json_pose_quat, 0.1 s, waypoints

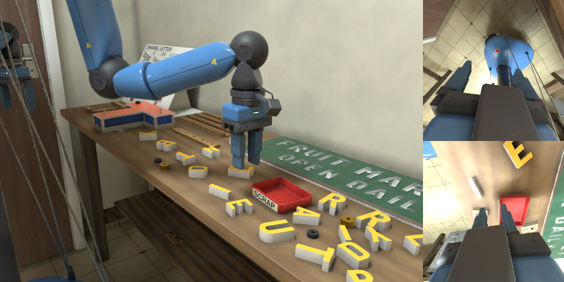R 113 -594 82, 0 0 -100, 87 -50 0, 32. L 230 232 106, 0 -1 -100, 10 -99 1, 92. Base. Camera -556 -820 360, 86 39 -32, 41 -91 -1
{"right": {"position": [0.113, -0.594, 0.082], "rotation": [0.000, 0.865, 0.502, -0.002], "gripper": 0.032}, "left": {"position": [0.230, 0.232, 0.106], "rotation": [0.003, 0.999, 0.051, 0.000], "gripper": 0.092}, "base": [0.000, 0.000, 0.000]}

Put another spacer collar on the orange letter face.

{"right": {"position": [0.114, -0.595, 0.082], "rotation": [0.002, 0.869, 0.495, 0.001]}, "left": {"position": [0.230, 0.231, 0.107], "rotation": [0.003, 0.999, 0.045, 0.001]}, "base": [-0.037, -0.068, 0.003]}
